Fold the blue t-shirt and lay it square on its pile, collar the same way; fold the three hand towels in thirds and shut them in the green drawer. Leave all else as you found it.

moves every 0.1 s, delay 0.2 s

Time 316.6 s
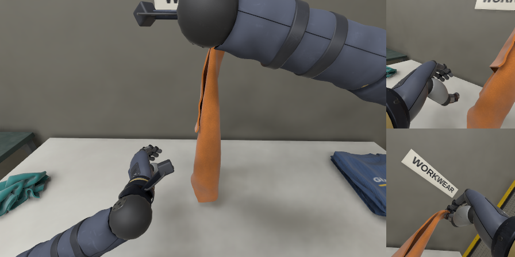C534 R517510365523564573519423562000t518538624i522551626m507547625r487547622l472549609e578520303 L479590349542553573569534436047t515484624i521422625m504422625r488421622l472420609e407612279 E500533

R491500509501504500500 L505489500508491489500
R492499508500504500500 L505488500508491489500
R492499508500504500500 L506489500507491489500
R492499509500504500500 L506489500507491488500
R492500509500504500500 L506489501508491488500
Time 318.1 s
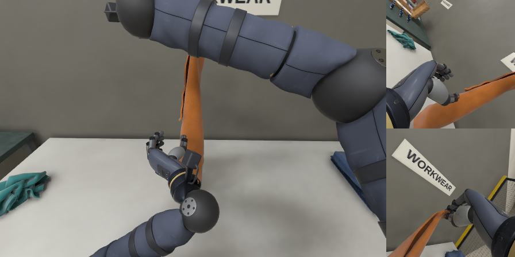C534 R505509377537565567531424557000t518538624i522551626m507547625r487547622l472549609e553519305 L486571351516500599599500484047t515484624i521422625m504422625r488421622l472420609e441619284 E500533

hold
hold
hold
R501499499
hold
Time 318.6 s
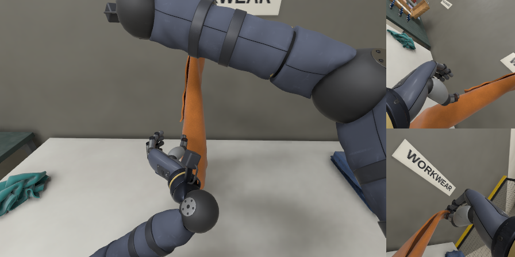C534 R505509377537564567531424556000t518538624i522551626m507547625r487547622l472549609e553519305 L486571351516500599599500484047t515484624i521422625m504422625r488421622l472420609e441619284 E500533

hold
hold
hold
hold
hold
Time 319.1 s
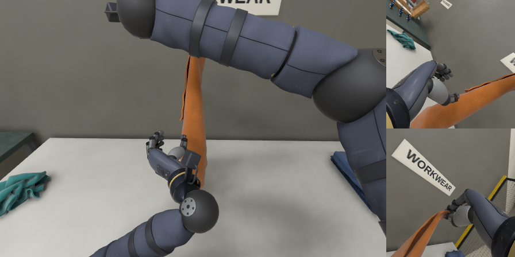C534 R505509377537564567531424556000t518538624i522551626m507547625r487547622l472549609e553519305 L486571351516500599599500484047t515484624i521422625m504422625r488421622l472420609e441619284 E500533

hold
hold
hold
hold
hold
